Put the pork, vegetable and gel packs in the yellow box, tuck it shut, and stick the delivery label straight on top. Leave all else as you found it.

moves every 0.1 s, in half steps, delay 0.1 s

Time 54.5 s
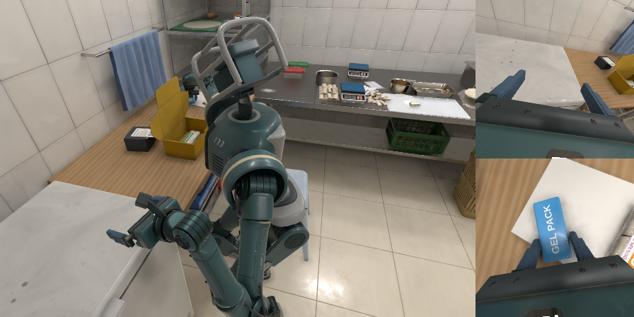C536 R417685665488584553597500522055e463625573 L430625365420535549551497586110e500676330

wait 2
R500496500
R501480493
R501460484501498501500
R507456474501488501500
R512464463500480500500
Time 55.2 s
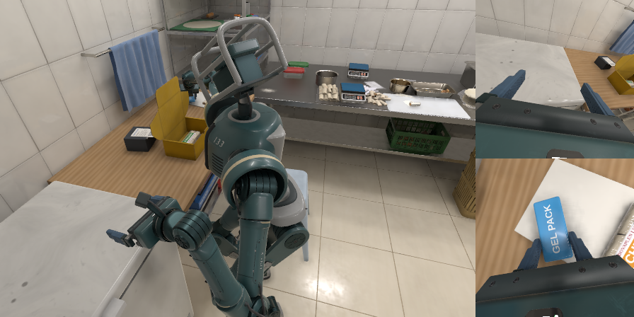C536 R417681664487584553597500523055e467618574 L429625365420535549551497586110e500676330

R516474455499472499500
R518482451500464500500
R520488451500462500500
R520488451500464500500
R518488451500462500500
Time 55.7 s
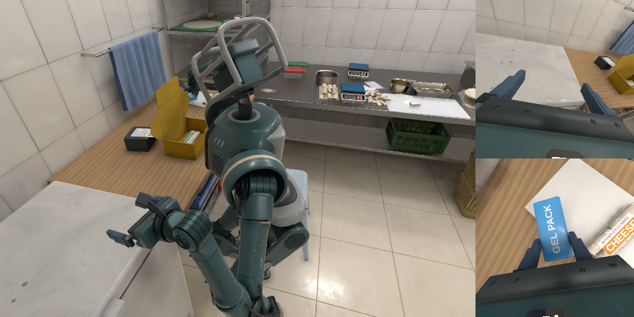C536 R422674652473584548587500549055e482599572 L430625365420535549551497586110e500676330

R518488451500462500500
R519488452500462500500
R519488452500462500500
R520488451500464500500
R520488451500464500500
